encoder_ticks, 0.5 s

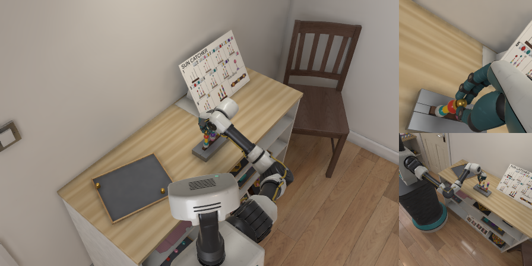R joints 28 60 101 52 -81 18, 517 -510 936, 0 0 -100, 99 -16 0, 7, tips 13 36 124, 24 57 125, 6 59 125, -10 43 56, -22 42 51. Torso joints 257. Base. Camera -227 303 2063, 48 -50 -72, -72 -70 0
2365,2727,3195,2639,1121,2248,7,13,36,124,24,57,125,6,59,125,-10,43,56,-22,42,51,257,0,0,2048

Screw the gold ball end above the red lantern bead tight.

2404,2619,3215,2407,989,2444,0,21,55,116,22,48,121,6,46,119,-10,43,56,-21,41,51,257,0,0,2048
